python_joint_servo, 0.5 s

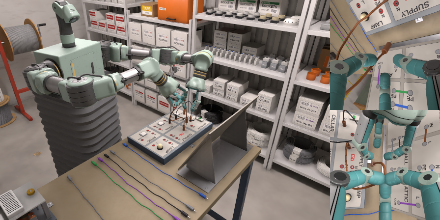R joints 98 18 -89 90 -115 65 -84, 600 82 306, 38 52 -77, 81 -59 0, 0, tips 0 -9 134, 6 4 134, -6 4 134. L joints 84 26 -69 59 -118 114 77, 619 142 243, -7 -43 -90, 14 89 -44, 29, tips 0 22 146, 20 -11 146, -19 -11 147. Torso joints 449. Base. Camera 1012 -833 841, -41 76 -50, 88 47 -1
right.servo_j([1.703, 0.307, -1.557, 1.577, -2.013, 1.133, -1.473])
right.gripper.move(0.000)
right.move_thumb(0.000, -0.009, 0.134)
right.move_index(0.006, 0.004, 0.134)
right.move_middle(-0.006, 0.004, 0.134)
left.servo_j([1.473, 0.462, -1.201, 1.032, -2.051, 1.985, 1.343])
left.gripper.move(0.029)
left.move_thumb(0.000, 0.022, 0.146)
left.move_index(0.020, -0.011, 0.146)
left.move_middle(-0.019, -0.011, 0.147)
torso.move(0.449)
base.move(0.000, 0.000, 0.000)

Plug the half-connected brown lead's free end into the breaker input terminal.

right.servo_j([1.703, 0.307, -1.557, 1.578, -2.013, 1.133, -1.472])
right.move_thumb(0.000, -0.002, 0.129)
right.move_index(-0.003, -0.002, 0.127)
right.move_middle(0.004, -0.002, 0.127)
left.servo_j([1.370, 0.441, -1.180, 1.088, -2.068, 1.879, 1.428])
left.gripper.move(0.027)
left.move_thumb(0.000, 0.022, 0.147)
left.move_index(0.019, -0.011, 0.147)
left.move_middle(-0.019, -0.010, 0.147)
